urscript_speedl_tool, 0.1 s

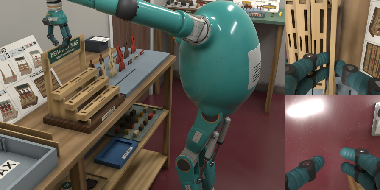R 534 1095 1981, 0 100 2, -54 2 -84, 21, tips 0 -20 146, 12 18 146, -12 18 146. L -336 430 1372, 3 100 0, -92 2 39, 3, tips 0 10 146, 12 -11 147, -12 -10 146. Base. Camera 1586, 0 43 90, 100 1 0

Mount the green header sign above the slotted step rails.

speedl(in_tool([0.000, 0.000, 0.000, 0.00, 0.00, 0.00]), a=5) # right
rq_move(212) # right
set_thumb([0.000, 0.000, 0.000]) # right
set_index([0.000, 0.000, 0.000]) # right
set_middle([0.000, 0.000, 0.000]) # right
speedl(in_tool([0.000, 0.000, 0.000, 0.00, 0.00, 0.00]), a=5) # left
rq_move(237) # left
set_thumb([0.000, 0.018, 0.002]) # left
set_index([0.000, -0.018, 0.001]) # left
set_middle([0.000, -0.018, 0.001]) # left
set_base([0.000, 0.000, 0.00])
